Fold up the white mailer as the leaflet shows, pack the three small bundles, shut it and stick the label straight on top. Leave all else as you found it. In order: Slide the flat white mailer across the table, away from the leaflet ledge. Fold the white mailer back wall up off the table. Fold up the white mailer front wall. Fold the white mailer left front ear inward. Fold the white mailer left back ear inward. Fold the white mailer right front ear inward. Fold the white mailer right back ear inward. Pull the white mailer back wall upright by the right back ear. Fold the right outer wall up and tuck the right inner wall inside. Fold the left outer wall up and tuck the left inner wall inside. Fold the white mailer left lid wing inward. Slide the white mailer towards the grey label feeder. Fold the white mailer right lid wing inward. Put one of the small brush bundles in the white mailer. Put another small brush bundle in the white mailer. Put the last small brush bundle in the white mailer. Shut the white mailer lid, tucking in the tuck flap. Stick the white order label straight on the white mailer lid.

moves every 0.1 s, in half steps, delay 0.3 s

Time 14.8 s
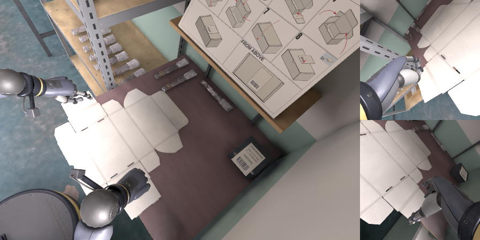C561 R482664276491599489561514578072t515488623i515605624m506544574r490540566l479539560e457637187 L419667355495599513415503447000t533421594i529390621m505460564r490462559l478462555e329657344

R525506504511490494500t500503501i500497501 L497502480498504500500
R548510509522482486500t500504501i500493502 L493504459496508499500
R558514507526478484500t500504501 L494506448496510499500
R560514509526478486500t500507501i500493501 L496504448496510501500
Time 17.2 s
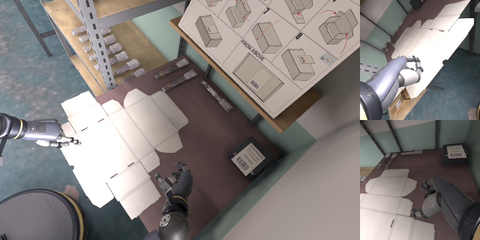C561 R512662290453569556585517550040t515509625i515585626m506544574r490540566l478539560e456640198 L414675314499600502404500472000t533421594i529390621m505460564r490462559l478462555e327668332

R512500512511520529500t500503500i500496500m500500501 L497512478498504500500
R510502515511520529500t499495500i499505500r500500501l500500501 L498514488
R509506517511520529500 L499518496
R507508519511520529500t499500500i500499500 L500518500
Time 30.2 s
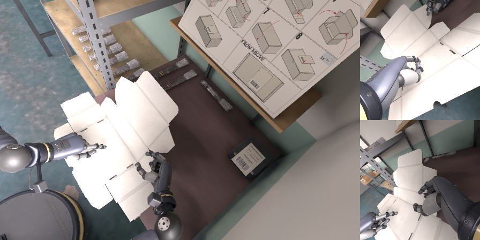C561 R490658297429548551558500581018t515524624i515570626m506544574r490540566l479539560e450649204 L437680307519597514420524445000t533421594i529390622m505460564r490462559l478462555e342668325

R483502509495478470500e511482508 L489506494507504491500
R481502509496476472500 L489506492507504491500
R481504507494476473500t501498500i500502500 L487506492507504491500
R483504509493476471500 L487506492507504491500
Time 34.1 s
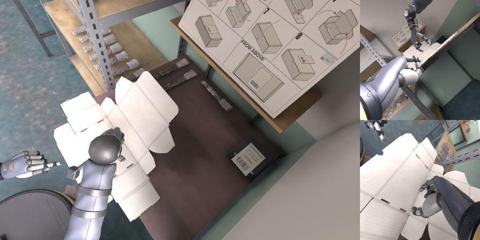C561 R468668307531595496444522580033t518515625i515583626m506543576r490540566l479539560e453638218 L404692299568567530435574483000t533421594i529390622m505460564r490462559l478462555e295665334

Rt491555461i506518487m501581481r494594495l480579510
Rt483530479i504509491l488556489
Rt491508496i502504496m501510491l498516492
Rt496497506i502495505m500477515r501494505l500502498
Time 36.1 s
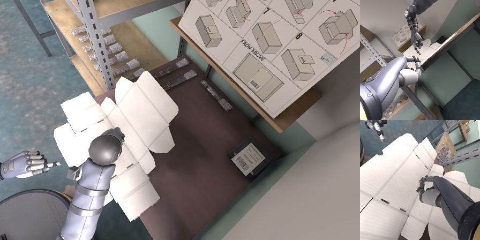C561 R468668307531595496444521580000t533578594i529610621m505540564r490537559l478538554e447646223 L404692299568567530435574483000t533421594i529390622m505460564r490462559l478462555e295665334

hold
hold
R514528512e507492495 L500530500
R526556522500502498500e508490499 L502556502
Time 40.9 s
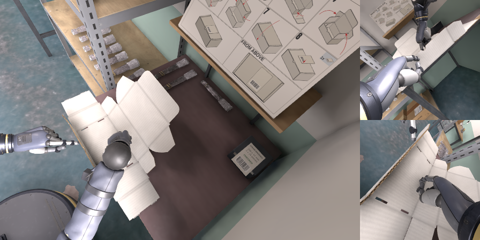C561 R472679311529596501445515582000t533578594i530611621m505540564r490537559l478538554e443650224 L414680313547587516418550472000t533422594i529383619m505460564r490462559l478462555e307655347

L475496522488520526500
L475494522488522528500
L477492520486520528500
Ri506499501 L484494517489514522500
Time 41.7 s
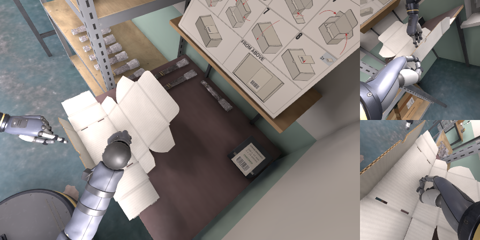C561 R472679311529596501445515582000t533578594i529610622m505540564r490537559l478538554e443650224 L403678318523597496403522490000t533422594i528390621m505460564r490462559l478462555e298632359

Ri505498500
hold
Ri506500499 L503502504
Ri506499500
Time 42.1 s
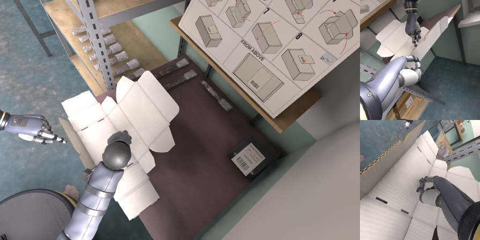C561 R472679311529596501445515582000t533578594i529610622m505540564r490537559l478538554e443650224 L402679319521598495403521490000t533422594i528390621m505460564r490462559l478462555e298632359

Ri506499500 L505504505
L505504507
L505504505
hold
hold
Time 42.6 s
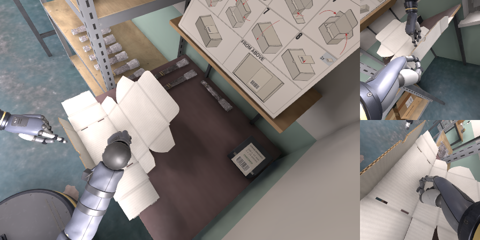C561 R472679311529596501445515582000t533578594i529610621m505540564r490537559l478538554e443650224 L402679319521598495403521490000t533422594i528390621m505460564r490462559l478462555e298632359

L478510526497516507500
L455516550494530511500
Ri505498500 L460510567494530511500e457422511
L477506574493528509500
L496506578495528509500
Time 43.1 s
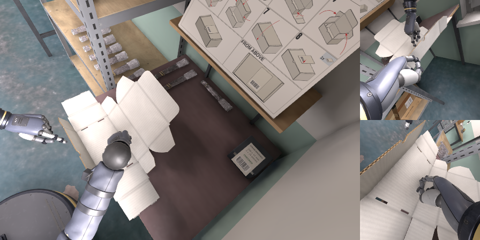C561 R472679311528596501445515582000t533578594i529611621m505540564r490537559l478538554e443650224 L401679320519598494402519495000t533422594i528390621m505460564r490462559l478462555e296629360

Ri506498501 L510510577495530507500
Ri506499501 L526506575493530507500
Ri506498501 L547494567493528505500
Ri506498501 L565484553493526505500
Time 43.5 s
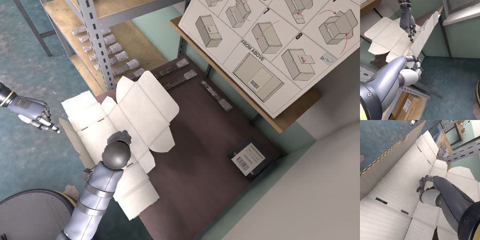C561 R472679311529596501445515582000t533578594i529610621m505540564r490537559l478538554e443649224 L394681335510599487402512516000t533422594i528390621m505460564r490462559l478462555e291616362

L578482534493526505500
L585484513493528505500i500499500
L583490489495530505500e611512497
L572500466495530507500i501497499e602508490
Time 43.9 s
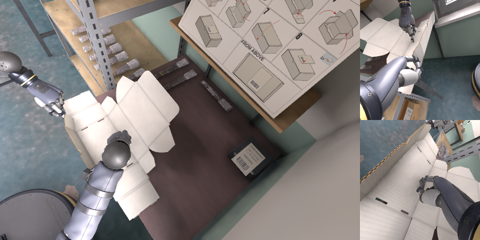C561 R472679311529596501445515582000t533578594i529610621m505540564r490537559l478538554e443649224 L402679349502598481407509536000t533422594i529391622m505460564r490462559l478462555e303619364

L552508443495530507500e583512485
L530514436495526507500i501496498e556512485
L513516451497518505500i500496499e533506491
Ri506498500 L502512473498510502500i500497499
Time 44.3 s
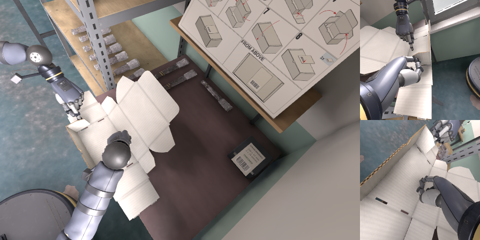C561 R472679311529596501445515582000t533578594i529610622m505540564r490537559l478538554e443650224 L418676346493597476417508555000t533422594i529393622m505460564r490462559l478462555e326623363

L499508492
hold
Li501500500
Li501501500
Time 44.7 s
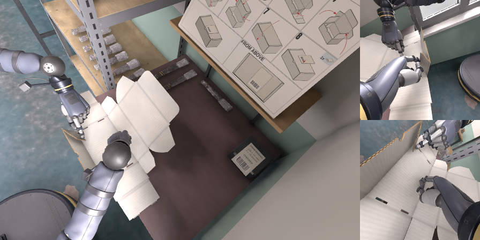C561 R472679311528596501445515582000t533578594i529610621m505540564r490537559l478538554e443650224 L422678335487596476426507567000t533422594i529388621m505460564r490462559l478462555e335624361

hold
Li500502500
L503506504i500502501
hold
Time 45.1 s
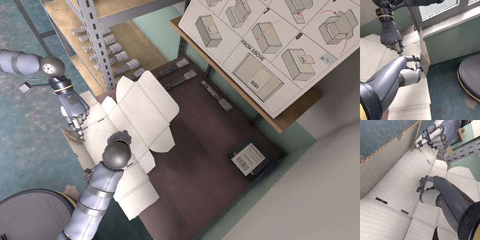C561 R472679311528596501445515582000t533578594i529610621m505540564r490537559l478538554e443650224 L422678335487596475426507567000t533422594i529388620m505460564r490462559l478462555e335624361

hold
Li500502501
hold
L503504506
Ri506498501 L495496535502488498500
L487488575503474495500
L468484590503466495500
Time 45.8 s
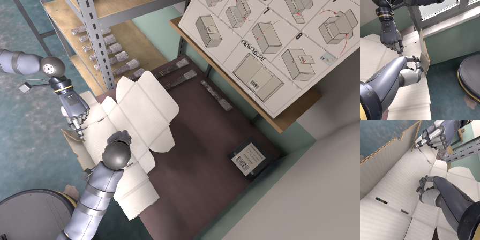C561 R472679311529596501445515582000t533578594i529610621m505540564r490537559l478538554e443650224 L422679335487596475426507567000t533422594i529390622m505460564r490462559l478462555e335624361

L452486582504464499500i500499500
L466476568499466508500
L493464556492470515500e491472507
L509468543489470518500e511472506
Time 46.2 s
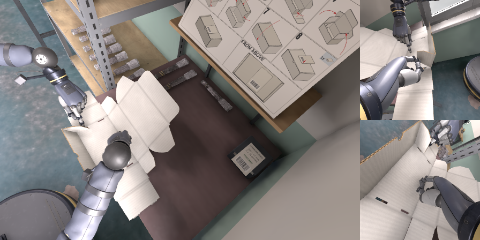C561 R472679311528596501445515582000t533578594i529610622m505540564r490537559l478538554e443650224 L416676349494597476414507551000t533422594i529391622m505460564r490462559l478462555e321622364

L509484533489470520500
L505496530489470518500
L500506528488468516500
L500512528488466516500
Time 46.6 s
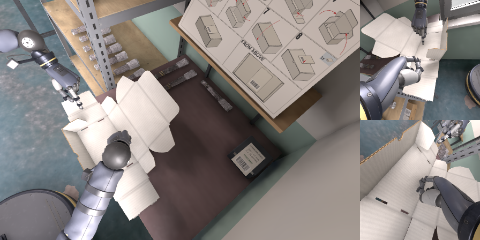C561 R472679311528596501445515582000t533578594i529610622m505540564r490537559l478538554e443650224 L414669360490595469404500529000t533422594i529390622m505460564r490462559l478462555e321616365

L499518533490466514500
Ri507499500 L500520536490468512500
L500522540490466512500
L508524539489466510500
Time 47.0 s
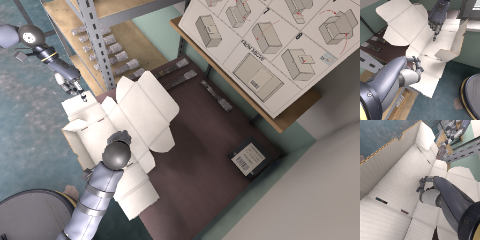C561 R472679311529596501445515582000t533578594i529610622m505540564r490537559l478538554e443650224 L413669364488591460401490508000t533422594i529390622m505460564r490462559l478462555e321616366

L516524536487466508500
Ri507499499 L532524521487466506500e522502499
L551524502488466504500
L569522477490470502500
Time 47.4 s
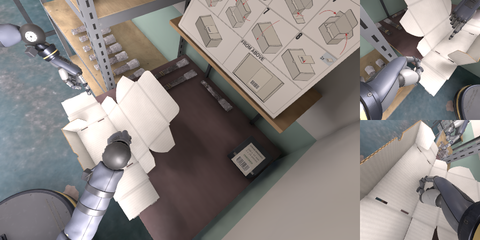C561 R472679311529596501445515582000t533578594i529610622m505540564r490537559l478538554e443650224 L413672371492586450403482484000t533422594i529390622m505460564r490462559l478462555e321617365

R497538496i506497501 L580520453492474501500
Ri506497501 L564506445501484504500
L537486450511494506500
Ri506497501 L510472460522504511500e507452507
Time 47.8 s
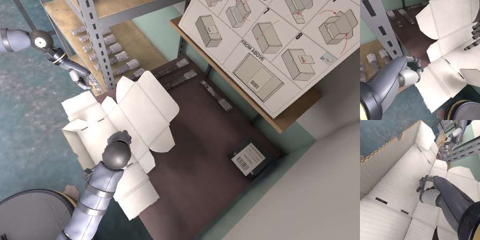C561 R472679311529596501445515582000t533578594i529610621m505540564r490537559l478538554e443650224 L424676371503581441410476462000t533422594i529390622m505460564r490462559l478462555e327618364

L494464462528510514500
Ri506497501 L492464461531512515500i501501499
L499468458532514513500
L517476451532516511500i502500499
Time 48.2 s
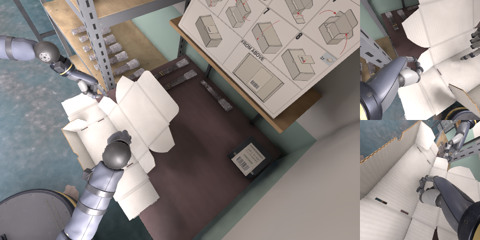C561 R472679311528596501445515582000t533578594i529609621m505540564r490537559l478538554e443650224 L432673359501587450414476455000t533422594i528390622m505460564r490462559l478462555e332610365

Ri506497502 L532488444532516511500i502500500
L550506448532516509500i502501500
Ri506498501 L564524457531516505500e584492469
Ri506499500 L557530475523514504500i502499500e570498471
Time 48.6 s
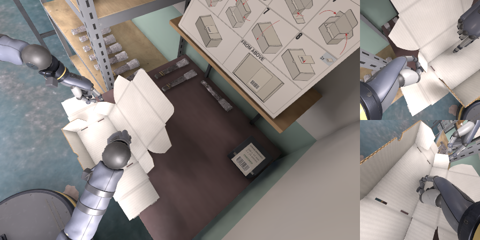C561 R471679311529596501445515582000t533578594i529609621m505540564r490537559l478538554e443650224 L431667351490595471412478458000t533422594i528391621m505460564r490462559l478462555e335603364

Ri506500500 L539526490515510504500e547502478
Ri506499500 L520518501
Ri506499500 Li500499500
Ri506498500 L505506505
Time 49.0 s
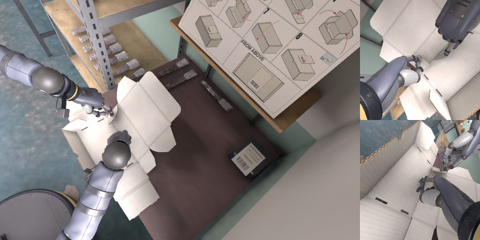C561 R472679311528596501445515582000t533578594i529610622m505540564r490537559l478538554e443649224 L442669342483598494409482463000t533422594i529392621m505460564r490462559l478462555e352601359

Li499499500
Ri506499500 Li499499500
hold
Ri506498500 L489498510494498499500
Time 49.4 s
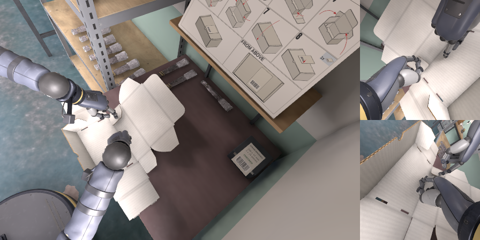C561 R472679311528596501445515582000t533578594i529610622m505540564r490537559l478538554e443650224 L444671342483598497408483464000t533422594i530391621m505460564r490462559l478462555e355601357

L461480520481490497500i499499499
L437470538471484496500i499499499
L434482557467484495500
L447494559473494494500i501500500
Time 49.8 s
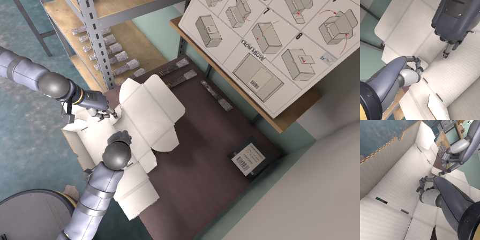C561 R472679311528596501445515582000t533578594i529611621m505540564r490537559l478538554e443650224 L443671342483598495408483464000t533422594i529390622m505460564r490462559l478462555e353601358

L464492542487514496500i501501501e448500514
L477486520502528498500
L487488506510534498500
L492496499512536498500
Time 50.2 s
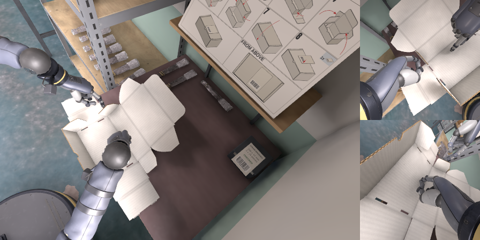C561 R472679311529596501445515582000t533578594i529609621m505540564r490537559l478538554e443650224 L430666351489596474411479460000t533422594i528389621m505460564r490462559l478462555e335603365

L495500495510536498500
L501504492510536498500
L506508489510536496500
Ri506498501 L508510485510534496500
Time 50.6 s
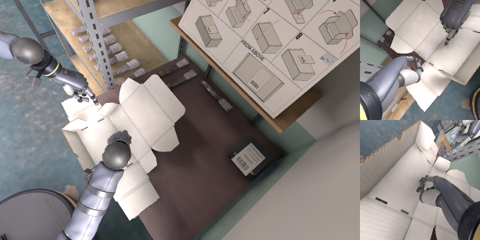C561 R472679311528596501445515582000t533578594i529610621m505540564r490537559l478538554e443650224 L425663353486597482403482482000t533422594i529390622m505460564r490462559l478462555e330602366

L511510482510534498500
L513512482510536498500
L515516481510536498500e521502495
L517518481510536498500e525498494
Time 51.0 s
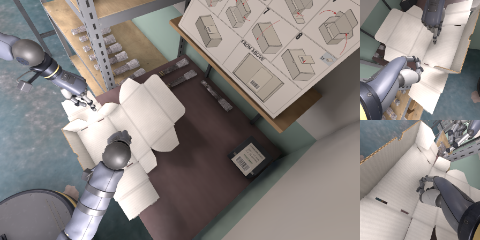C561 R472679311528596501445515582000t533578594i529610621m505540564r490537559l478538554e443650224 L425663350485599494401485507000t533422594i529390622m505460564r490462559l478462555e331603366

L521518480510534498500e527506492
Re497506505 L523518480510534498500e529512491
Ri506498500 L525520478510536498500e533508489
Ri505499500e497510505 L527522478510536498500e533512489
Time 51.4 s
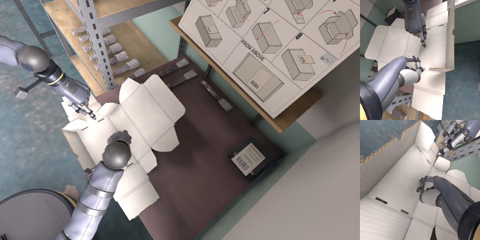C561 R472679311529596501445515582000t533578594i529610622m505540564r490537559l478538554e443649224 L428666346486599506407485532000t533422594i529390622m505460564r490462559l478462555e336603364

L529524479510536498500e538512486
L529532481508534499500e538520484
L530536485506528499500e534514485
L523544490506522499500e528520485
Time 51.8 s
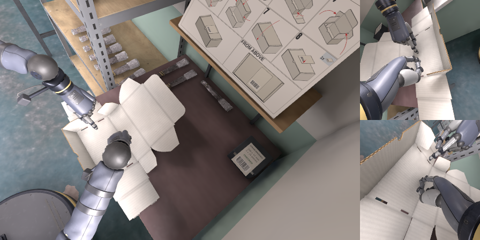C561 R472679311529596501445515582000t533578594i529610621m505540564r490537559l478538554e443649224 L433669341491598517418483555000t533422594i529390622m505460564r490462559l478462555e343606362

L514544498e515524490
L507542503e507522493
L501544504e505522495
L499550504i499499499e505520495
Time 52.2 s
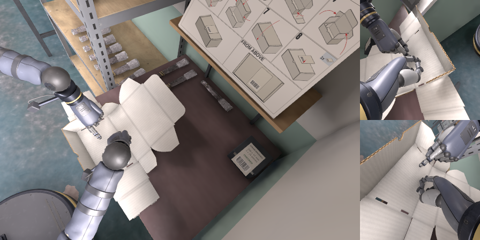C561 R472679311528596501445515582000t533578594i528610621m505540564r490537559l478538554e444650224 L438676337496597525432479570000t533422594i529390622m505460564r490462559l478462555e350610359

Le507516495
Ri508499500
L501544506i500498500
L501544504
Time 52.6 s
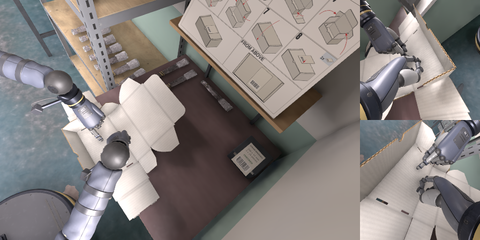C561 R471679310529596501445516582000t533578594i527609622m505540564r490537559l478538554e443649224 L439679336500598522432484571000t533422594i529392622m505460564r490462559l478462555e350613358

R503524491487500496500i509500500
R501488478490504500500 L501544504
R499454456497510505500i509498500 Li499497499
R501438429508516511500i499499500 Li498497499
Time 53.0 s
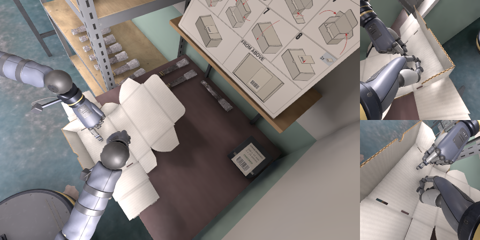C561 R471679311529596501445516582000t533578594i527609622m505540564r490537559l478538554e443649224 L439680336501598520432486572000t533422594i529392622m505460564r490462559l478462555e349614358

R499450405511522519500i495500500 Li497497499
R498464395513524520500i494501500
R494474396513524520500i496501500 Li498498500
R489484394512522522500 Li498496500
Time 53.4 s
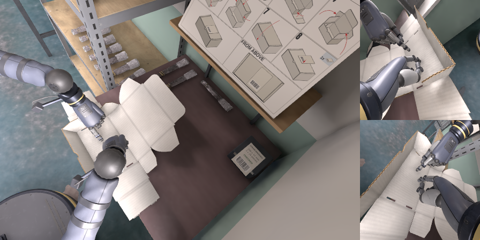C561 R470671301525597500451512586000t533578594i536609621m505540564r490537559l478538554e445651216 L439680337502598519432487572000t533422594i530391621m505460564r490462559l478462555e349614358

R485494393510522523500i499500500e469534404 Li497496500
R481506394507522521500e456534404 Li497496499
R476522397505524521500e444532402
R473540405504524524500e430528404 Li497494497
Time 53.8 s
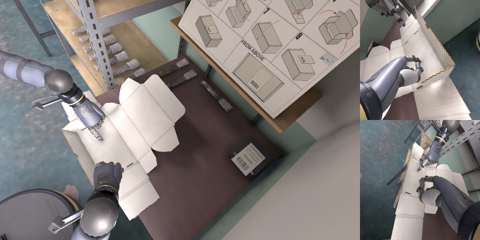C561 R466664278511599508467497594000t533578594i529610621m505540564r490537559l478538554e442658194 L439680337502598519432487572000t533422594i530392622m505460564r490462559l478462555e349614358

R481560428502524524500e429526424 Li497495498
R503582469496526523500e446524466
R530580509493518519500e481516511
R557542538492500515500e534496547 Li498495498
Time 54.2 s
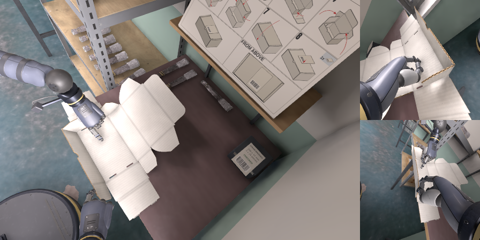C561 R459667255498599512485487598000t533578594i529610622m505540564r490537559l478538554e430665173 L439680337502598519432487573000t533422594i529391622m505460564r490462559l478462555e349615359

R569502552494484511500
R565482565495476509500
R546480576497472509500 Li498495498
R521486584497470509500 Li498494498
